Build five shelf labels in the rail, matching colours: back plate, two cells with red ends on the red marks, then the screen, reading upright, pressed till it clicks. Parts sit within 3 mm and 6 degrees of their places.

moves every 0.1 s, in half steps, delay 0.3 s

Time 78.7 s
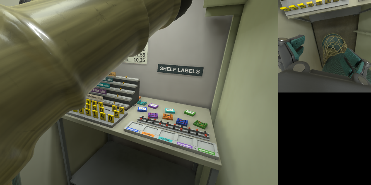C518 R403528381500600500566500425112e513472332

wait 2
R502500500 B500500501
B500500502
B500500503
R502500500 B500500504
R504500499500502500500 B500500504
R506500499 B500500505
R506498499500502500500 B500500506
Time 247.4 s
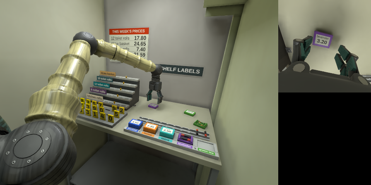C518 R530593479501600499581499442080e431498420

R498502500
hold
hold
hold
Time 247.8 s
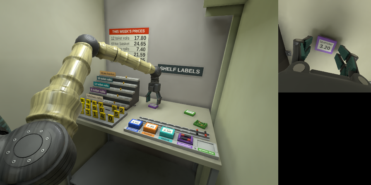C518 R530595481501600499582499443080e432499421

hold
R504510497
R506522499500502500500
R506530499
R502528500
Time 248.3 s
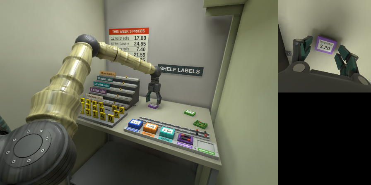C518 R530595481501600500582499443080e433500421

R500518498e501514508
R500510498
R498506500
hold
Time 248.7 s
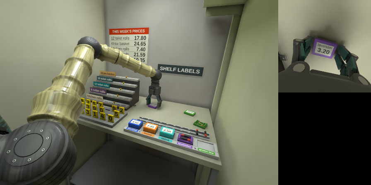C518 R531601481500600499582499443080e434502423

R500498500
R500498500500500500460
R500498498500500500460
R500498498500500500460
R498498500500500500460
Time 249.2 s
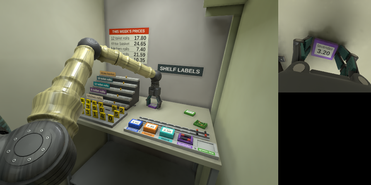C518 R531602481500600499582499443080e434503423

R498496500500500500490
R500484498500500500490
R499466496500500500490
R504448483
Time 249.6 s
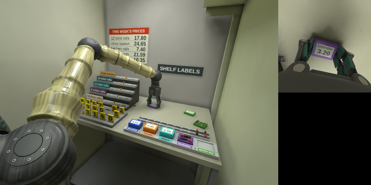C518 R531602481500600499582499443065e434503423

R509436464500498500500e493462479
R517444433500496500500e492456473
R521460410500494500500e495452468
R526480397498494500500e504454469
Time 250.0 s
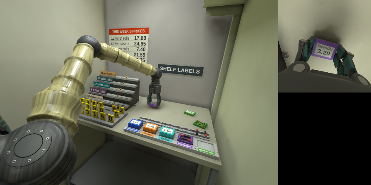C518 R532594478500600499582499443065e433497420

R529492393498494500500e508458473
R529498393498494500500e512462474
R529500393498494500500e516462473
R529500391498494500500e518464473
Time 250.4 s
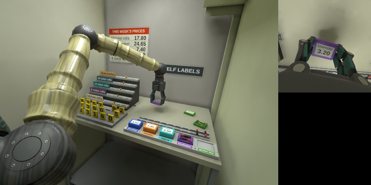C518 R536587459500600500584500446065e433487413

R529498391500494500500e522464473
R529498391500494500500e526464472
R529500391498494498500e530464471
R529500393498494498500e534466469
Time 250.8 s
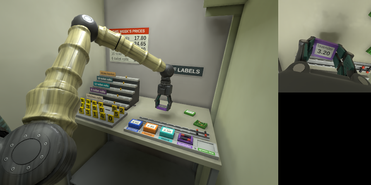C518 R543587436500600500587500450065e438478407

R527498395498494500500e536468469
R527498393498494500500e540468468
R529500391498494498500e542468466
R527500395498494498500e544472465
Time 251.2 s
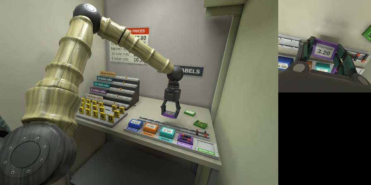C518 R549587413500600500589500454065e445470399

R526502403498494500500e544476467
R523506422500496500500e541482476
R517514439
R510516460498498498500
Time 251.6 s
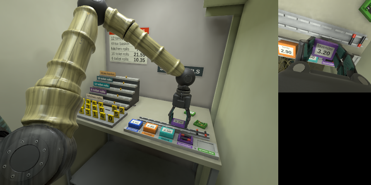C518 R555587388500600500591500459065e455463391

R505512479
R501506492
R500502498500500500500
hold
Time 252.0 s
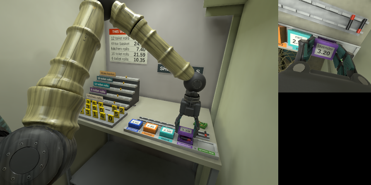C518 R558590379500600499592500460065e461461388

hold
hold
R500512502
R502522502
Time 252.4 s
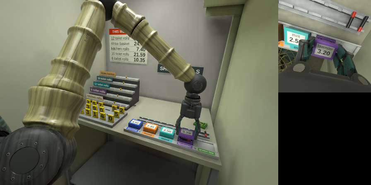C518 R558591378500600499592499460065e462461388

R502526502
R500520500
R498512498e505506505
Re499504504
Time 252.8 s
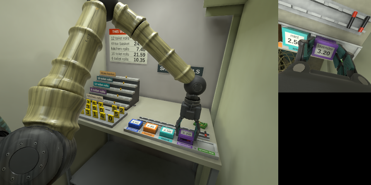C518 R559594378500600499592499460065e465462389

R500502500
hold
R500504500
R500510500
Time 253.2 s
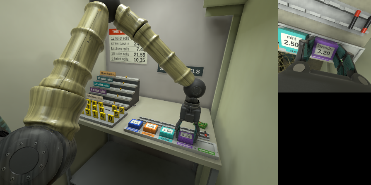C518 R558596378500600499592499460065e465463389

R500516500
R500522500
R500528500
R500534500
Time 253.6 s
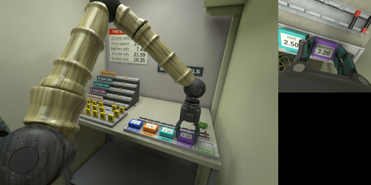C518 R559596378501600499592499460065e465463389

R500536500
R500538500
hold
hold
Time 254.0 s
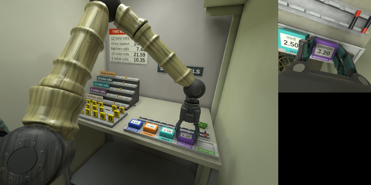C518 R558596378501600499592499460065e466463389

R500518500e505506505
R500506500500498500510e497502505
R500502500500498500506e498502502
Re502500502
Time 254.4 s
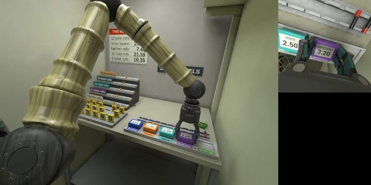C518 R559597378500600500592499460065e466463389

hold
R498494498
R498486498
R502472502500502500500
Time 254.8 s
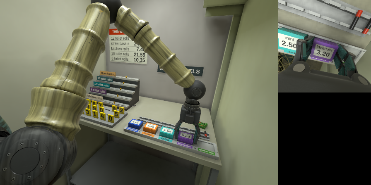C518 R559597378500600500592499461071e466463390

R514462516500504500500
R529462532500508500500
R548476552500514500500e511532533
R564488567500518500509e527546545
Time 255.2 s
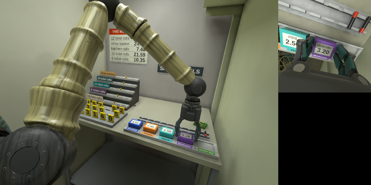C518 R560592380501600500591499460071e463462389

R572496577500520500500e537550545
R572500577500522500500e542550540
R569500575502522500500e544550536
R569500575502520500500e545550532
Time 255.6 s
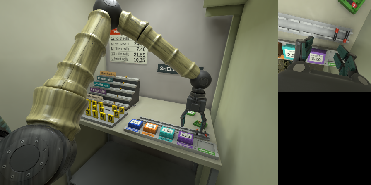C518 R573588393500600499586499449080e468471398

R567504569502518498500e544550528
R560510564502516498500e544548524
R546520550502514500500e539542519
R533526536502510500500
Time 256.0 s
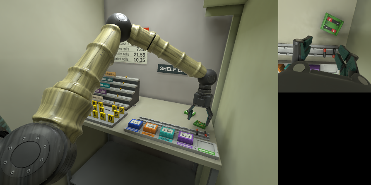C518 R588589409500600499577499436080e478482405

R519524519502506498500
R508516511
R503506504
hold
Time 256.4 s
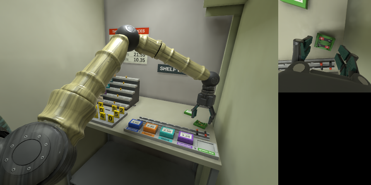C518 R596594418500600499571499430080e485490409

R498498498
hold
hold
hold
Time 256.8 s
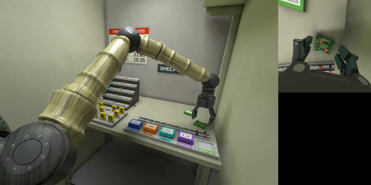C518 R596594418501600499572499430080e485491409

R498498498
hold
hold
hold
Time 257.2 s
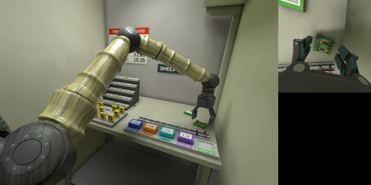C518 R596595418500600499572499430080e485491409

R498512498
R494524499
R496526499
R498520500
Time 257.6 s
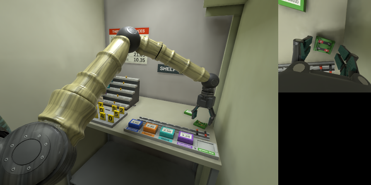C518 R596596418501600499572499430080e485491409

R498510500
hold
hold
R498498498500500500460
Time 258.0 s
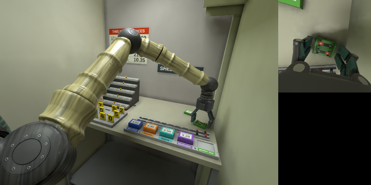C518 R596600418500600499572499430080e486492409

R500498498500500500460
R500498500500500500460
R500498500500500500490
R498490498500500500490e497502505
